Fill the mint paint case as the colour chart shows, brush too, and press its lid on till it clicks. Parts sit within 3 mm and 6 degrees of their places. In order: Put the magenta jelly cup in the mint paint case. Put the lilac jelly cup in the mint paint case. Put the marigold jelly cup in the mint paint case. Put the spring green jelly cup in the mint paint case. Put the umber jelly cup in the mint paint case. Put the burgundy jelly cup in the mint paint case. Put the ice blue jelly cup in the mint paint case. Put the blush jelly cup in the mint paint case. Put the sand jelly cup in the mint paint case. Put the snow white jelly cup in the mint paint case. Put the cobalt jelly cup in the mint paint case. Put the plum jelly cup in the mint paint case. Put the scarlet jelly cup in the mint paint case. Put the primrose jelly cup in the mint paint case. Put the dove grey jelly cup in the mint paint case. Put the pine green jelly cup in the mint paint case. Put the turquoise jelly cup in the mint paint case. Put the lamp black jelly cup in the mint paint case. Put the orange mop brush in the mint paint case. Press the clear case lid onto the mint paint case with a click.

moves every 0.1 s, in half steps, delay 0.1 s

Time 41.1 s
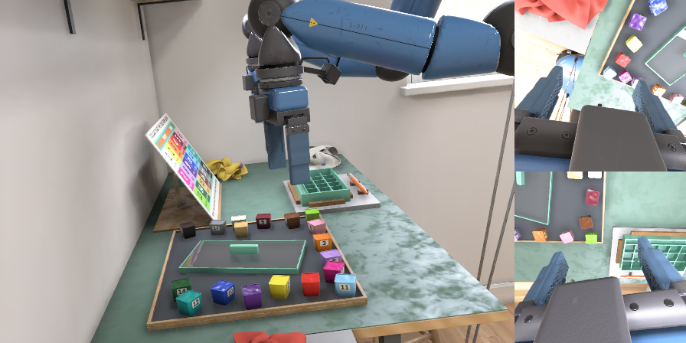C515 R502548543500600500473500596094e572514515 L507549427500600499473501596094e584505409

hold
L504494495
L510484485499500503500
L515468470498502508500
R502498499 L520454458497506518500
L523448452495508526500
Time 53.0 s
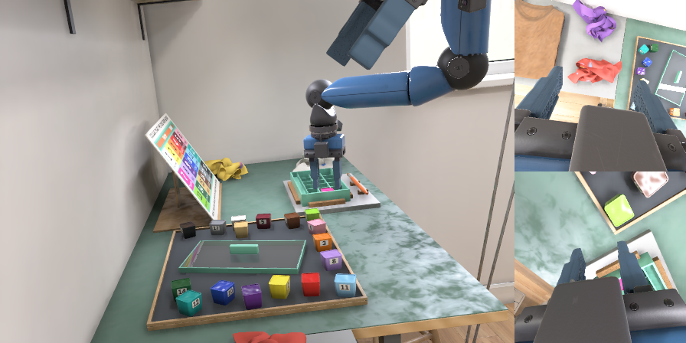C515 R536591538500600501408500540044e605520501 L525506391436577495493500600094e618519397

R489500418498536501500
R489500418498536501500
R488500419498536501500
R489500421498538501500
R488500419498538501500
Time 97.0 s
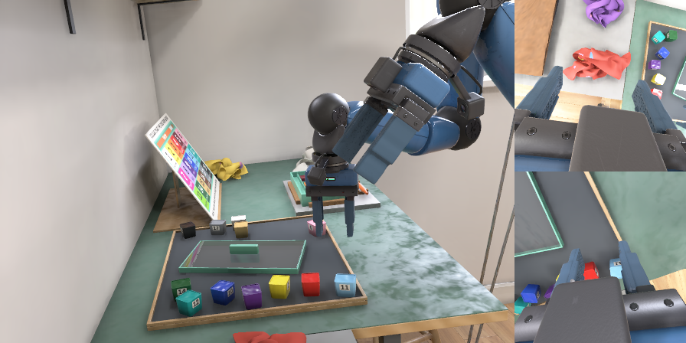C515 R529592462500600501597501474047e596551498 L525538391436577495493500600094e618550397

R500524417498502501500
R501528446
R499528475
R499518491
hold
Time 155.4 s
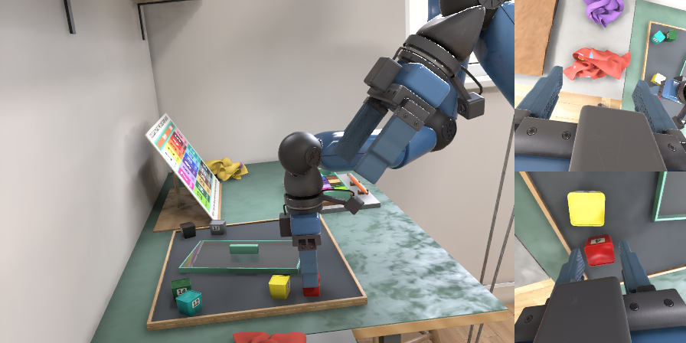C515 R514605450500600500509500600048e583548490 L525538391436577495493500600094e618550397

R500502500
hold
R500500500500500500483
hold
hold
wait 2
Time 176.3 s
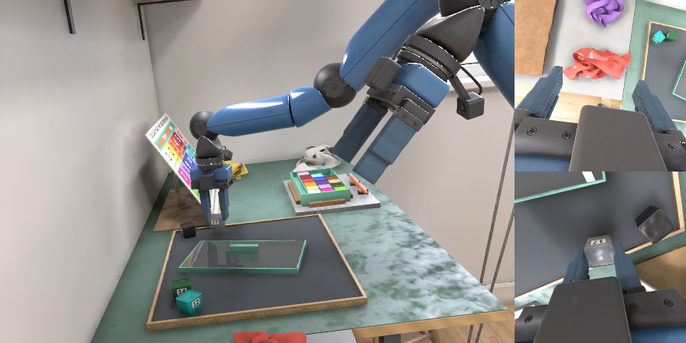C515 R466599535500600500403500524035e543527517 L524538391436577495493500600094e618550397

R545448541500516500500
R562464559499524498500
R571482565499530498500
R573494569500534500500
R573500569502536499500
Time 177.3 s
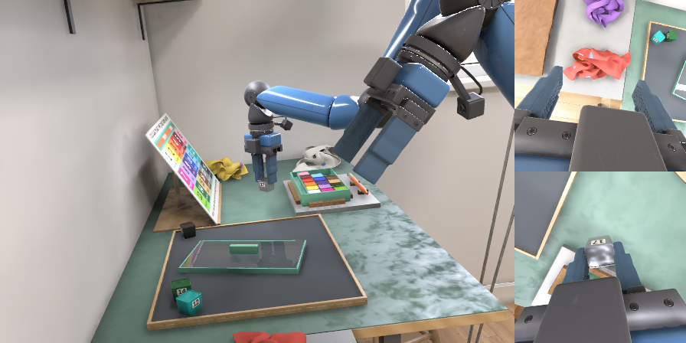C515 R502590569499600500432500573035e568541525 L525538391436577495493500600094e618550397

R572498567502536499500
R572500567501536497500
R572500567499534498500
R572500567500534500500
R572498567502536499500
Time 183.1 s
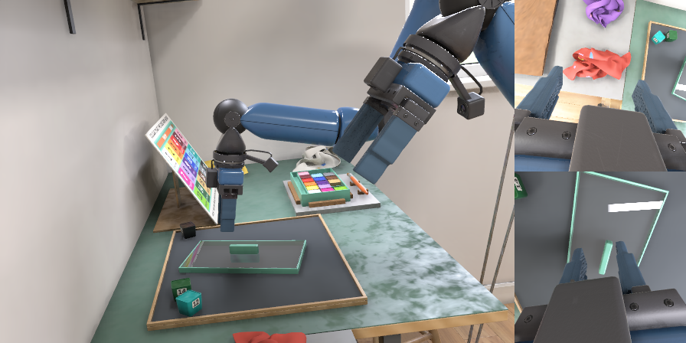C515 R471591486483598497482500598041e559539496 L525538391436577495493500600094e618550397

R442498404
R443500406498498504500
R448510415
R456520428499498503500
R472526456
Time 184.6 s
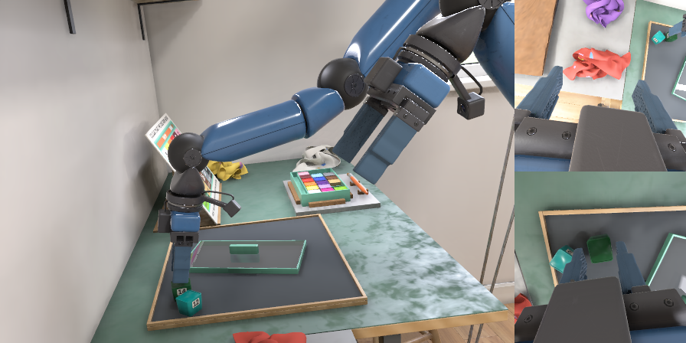C515 R454602456480598496479500598041e538520482 L525538391436577495493500600094e618550397

R500514500
R502508499
hold
hold
R500498500500500500486
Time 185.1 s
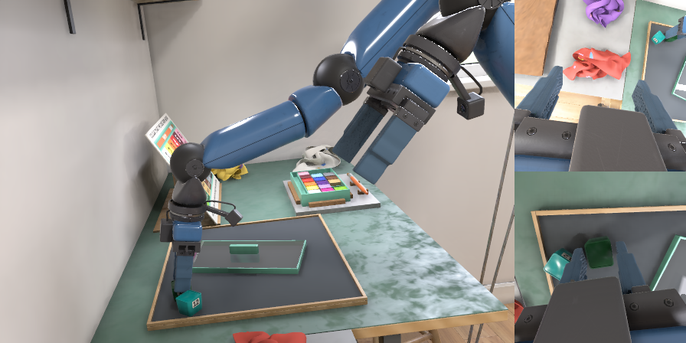C515 R454605456480598496479500598041e537519481 L525538391436577495493500600094e618550397

hold
hold
hold
hold
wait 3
R500482500500500500490
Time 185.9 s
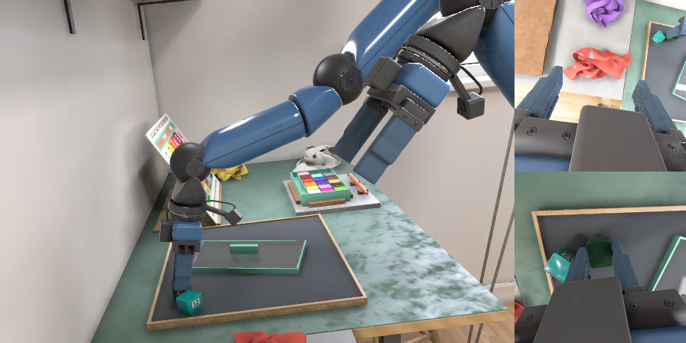C515 R454605456480598496479500598032e537519481 L525538391436577495493500600094e618550397

R501462502
R511446515500502500500
R523438531500506500500
R541450555500512500500
R558468575500520500500
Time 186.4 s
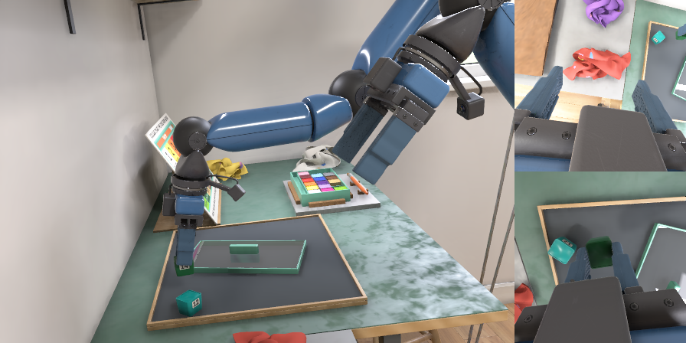C515 R459592463479598497484500599031e548531487 L525538391436577495493500600094e618550397

R564484585500530500500
R564494585501536497500
R564500585501538497500
R564502585502538499500
R565502587502538499500
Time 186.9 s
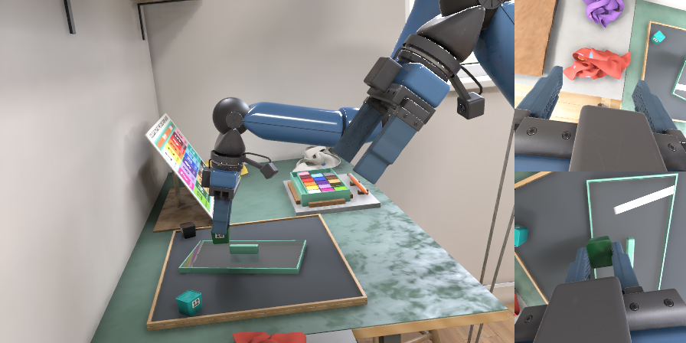C515 R476589487479598503516500599031e567543496 L525538391436577495493500600094e618550397

R564502585500538500500
R564502585500538500500
R564502585502538499500
R564500585502538499500
R564500585500538500500
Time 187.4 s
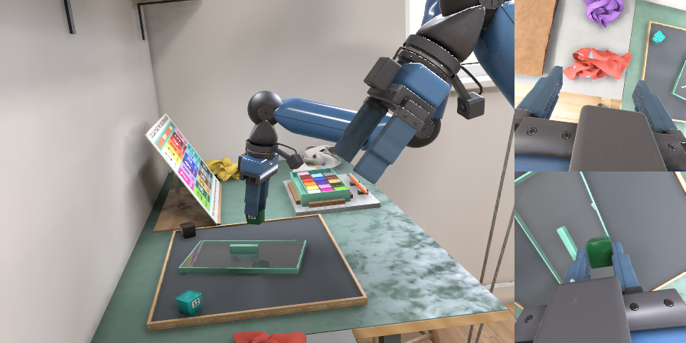C515 R494590510482598510550500586032e583549502 L525538391436577495493500600094e618550397

R565500583500538500500
R565500583502538499500
R564500585502538499500
R564500585502538499500
R565500583502536499500
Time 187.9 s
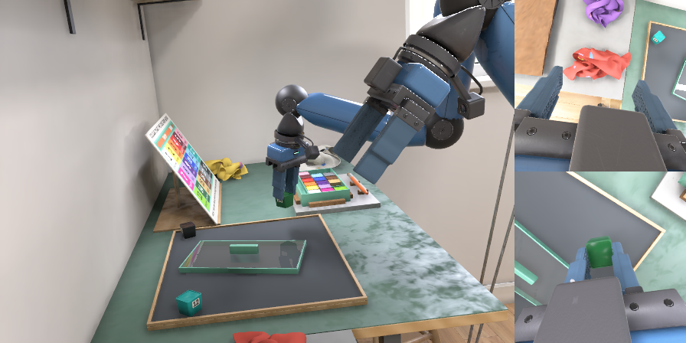C515 R512589534487598516578500563032e595551504 L525538391436577495493500600094e618550397

R565500583500536500500
R565500583500538500500
R565500583502538499500
R565500583501538497500
R564500585502536499500
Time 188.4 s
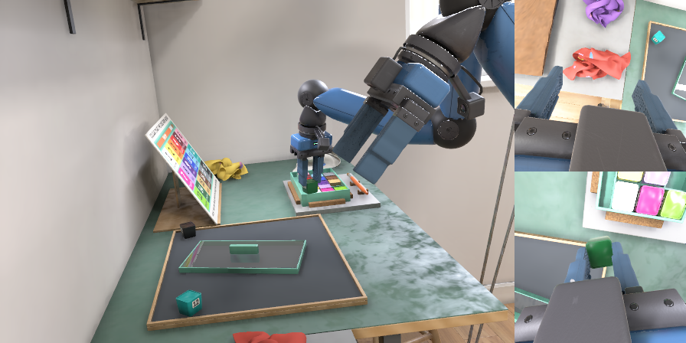C515 R530590557493598519595500531032e599551504 L525538391436577495493500600094e618550397

R564500585502534499500
R566500584502532499500
R560502579502522499500
R552508569500512500500
R534514547500508500500
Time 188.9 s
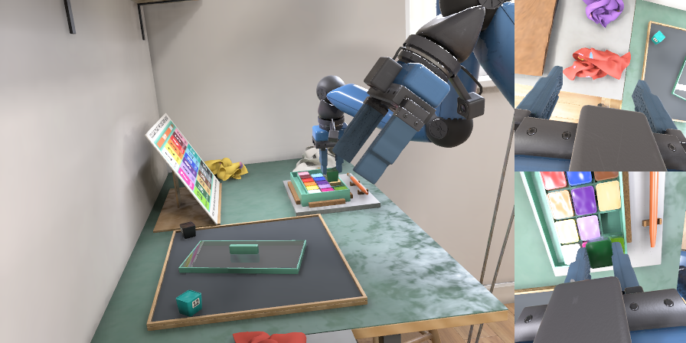C515 R546590579498598520600500507032e598551508 L525538391436577495493500600094e618550397

R517518525
R506512510
hold
R500500500
hold
R498502501
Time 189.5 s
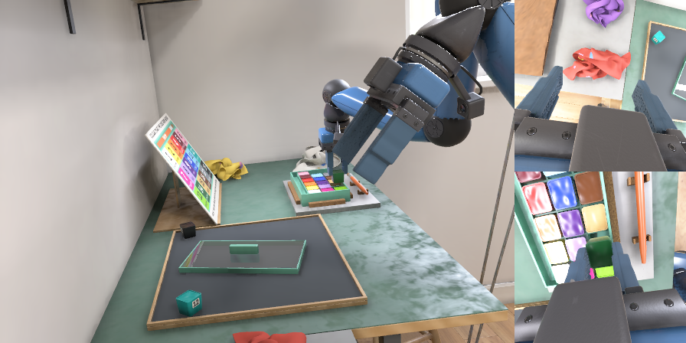C515 R549593582499598521600500506032e598551508 L525538391436577495493500600094e618550397

R497510499
R499518498
R499524498
R500524500
R500518500
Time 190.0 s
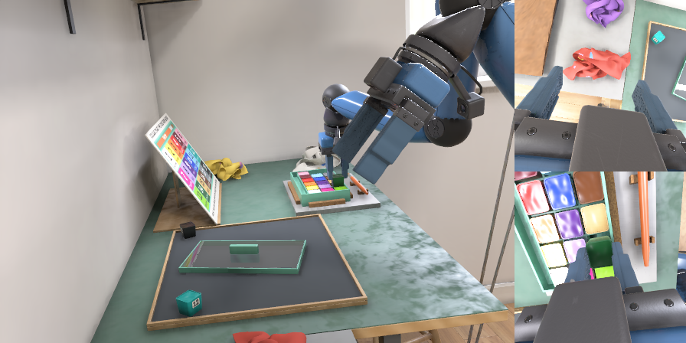C515 R548598582499598520600500506032e599551508 L525538391436577495493500600094e618550397

R500514500500500500510
R500506500500500500506
hold
hold
hold
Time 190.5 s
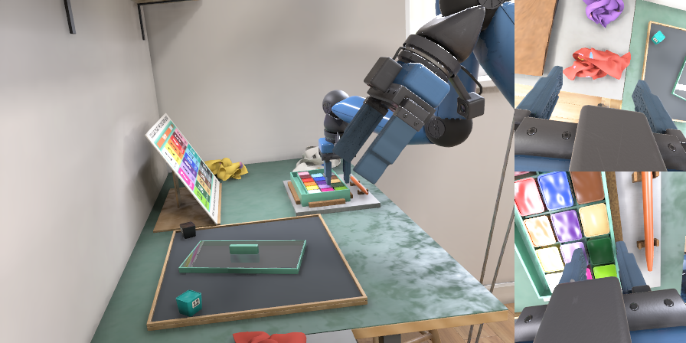C515 R548600582499598520600500506038e599551508 L525538391436577495493500600094e618550397

hold
R500500500
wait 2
R500482500
R498462497
R491438489
R484422477501502502506
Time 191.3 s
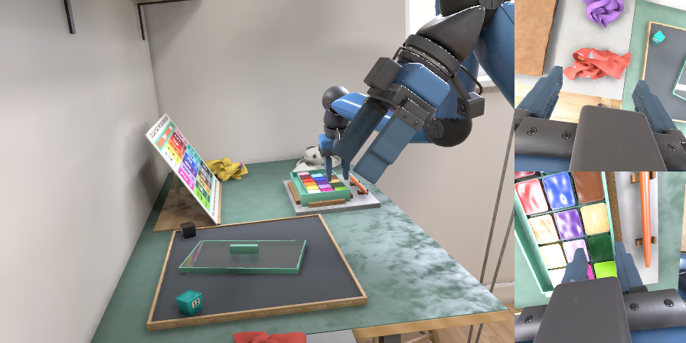C515 R548594581499598520600500506038e598551508 L525538391436577495493500600094e618550397

R471422459503506505500
R459430441505508509500
R451444429505508513500
R445458421505510516500
R440470417503510517500
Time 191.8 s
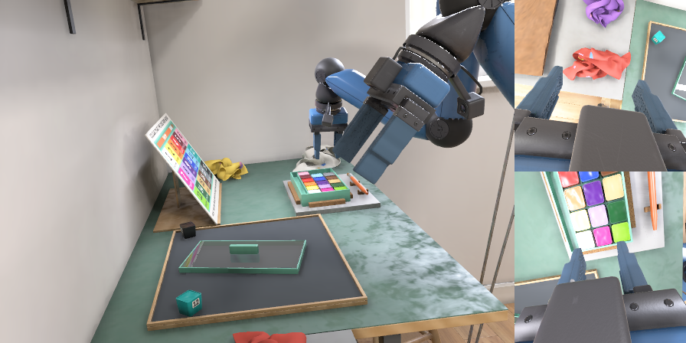C515 R538576566492596525600508500044e599551505 L525538391436577495493500600094e618550397

R439476415501510518500
R440482412498510520500
R439488411493510520500
R438494409489510518500
R437496407487510514500
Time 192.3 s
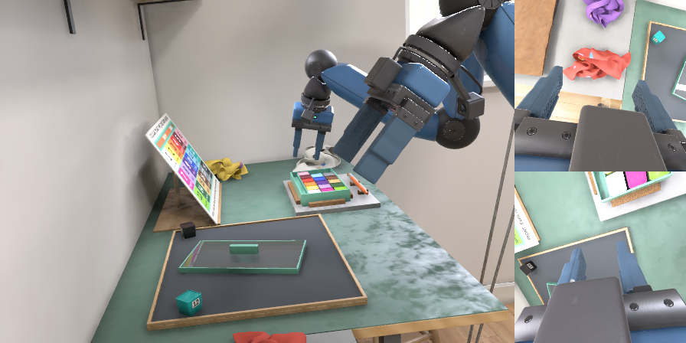C515 R521570542478594525596525490044e600551503 L525538391436577495493500600094e618550397

R438498406484512509500
R439500408481512507500
R439502408481512507500
R441502407481512504500
R441500407482512501500
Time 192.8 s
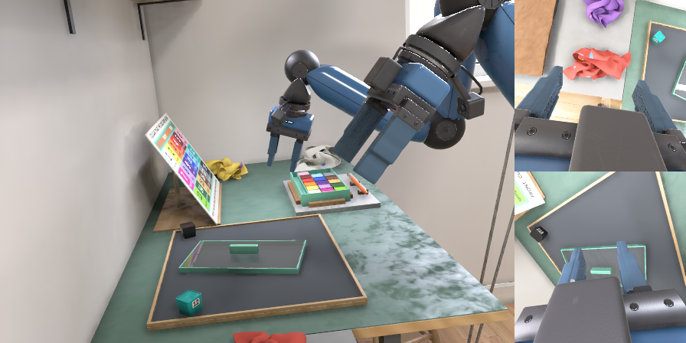C515 R504570517474595514592529475044e589550503 L525538391436577495493500600094e618550397

R441500407483512498500
R443502406484514493500
R443502406486514487500
R444500408487514486500
R445500409489514485500
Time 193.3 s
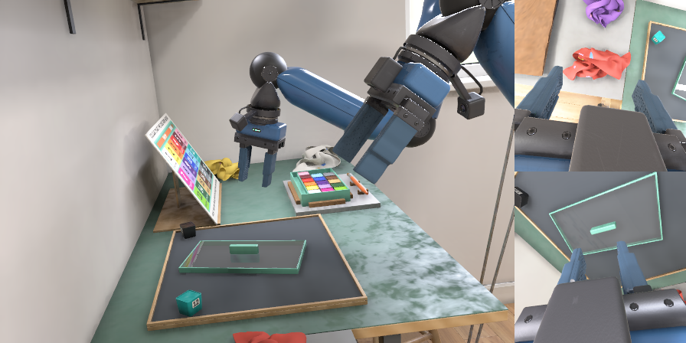C515 R489570491481598504590519460044e570545497 L525538391436577495493500600094e618550397

R448500410493514483500
R448500410495514484500
R446500411496514486500
R446498411497514488500
R443498410498512492500
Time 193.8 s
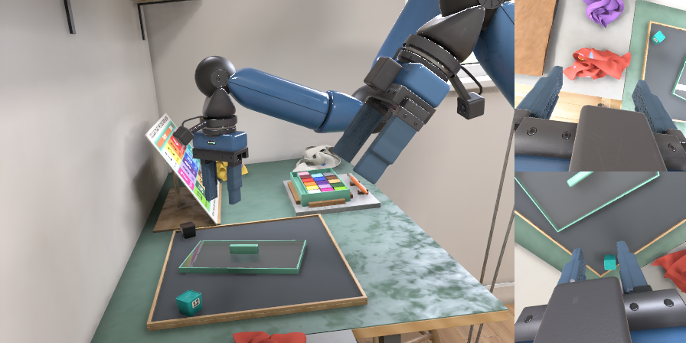C515 R474570466497600501585503447044e548531485 L525538391436577495493500600094e618550397

R442500413498510497500
R446500420
R454504429498504501500
R470510453
R484516477
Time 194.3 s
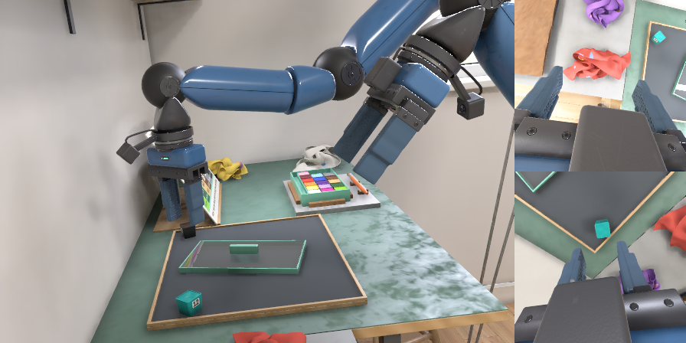C515 R460571445501600501581500441044e533511474 L525538391436577495493500600094e618550397

R493512492
hold
hold
R500500500
hold
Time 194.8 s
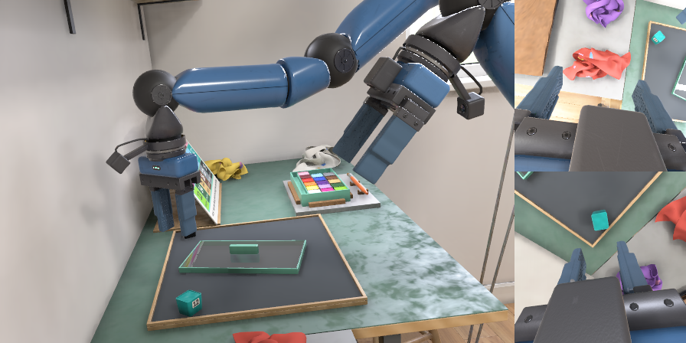C515 R459573443500600500581500441044e533510473 L525538391436577495493500600094e618550397

R500508500e500508500 L500508500e502508499
R500522500e500522500 L500522500e502524499
R500538500e500536500 L500538500e503536501
R500548500e500540500 L500548500e507542500
R500550500e500540500 L500550500e510542501
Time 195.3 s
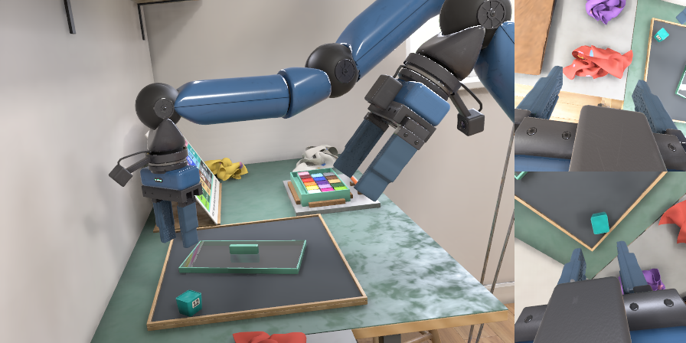C515 R459581443500600500581500441044e533516473 L525546391436577495493500600094e619557397

R500542500e500538500 L500542500e504540500
R500534500e500538500 L500536500e500538500
R500536500e500538500 L503536501e500538500
R500538500e500540500 L503536501e500540500
R500538500e500540500 L500538500e500540500
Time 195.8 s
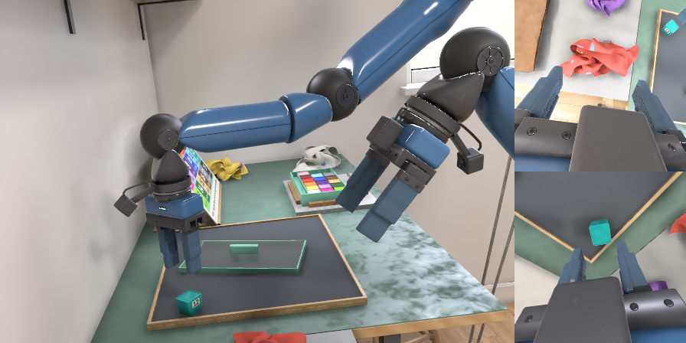C515 R459593443500600500581500441044e533527473 L525557391436577495493500600094e619568397

R500534500e500540500 L500536500e497540499
R500526500e501542502 L500526500e488538500
hold
hold
hold
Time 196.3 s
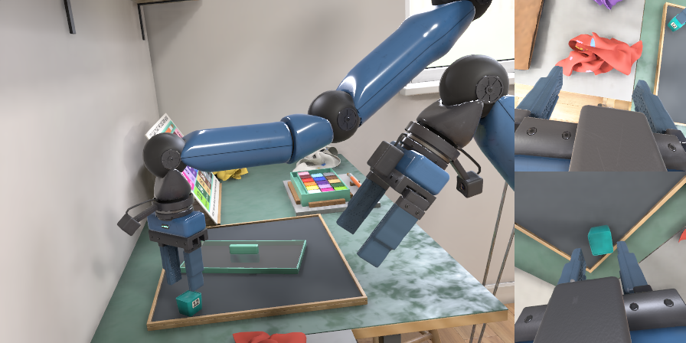C515 R459598443500600500581500441044e533535473 L524562391436576495493500600094e617575397

hold
hold
R503510501
R505520501
R505526501
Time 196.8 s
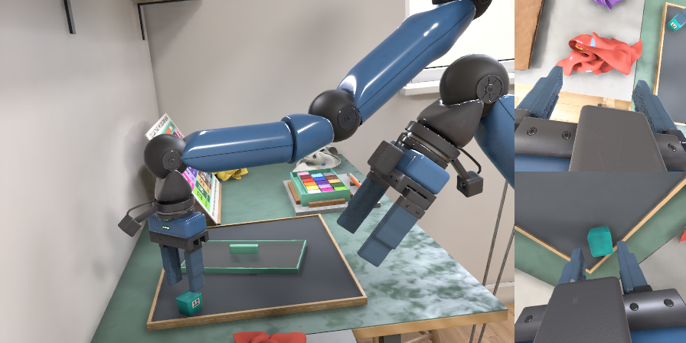C515 R459600443500600500581500441044e533535473 L525563391436577495493500600094e618575397

R503528501
R503524501
R500516500
hold
hold
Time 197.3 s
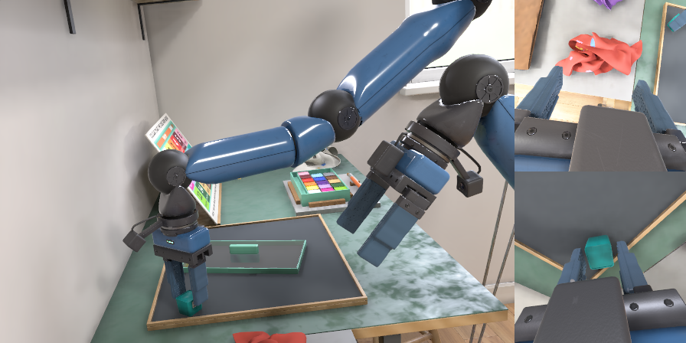C515 R460606443500600500581500441044e533535473 L525563391436577495493500600094e618575397

hold
R500500500500500500484
hold
hold
hold
hold
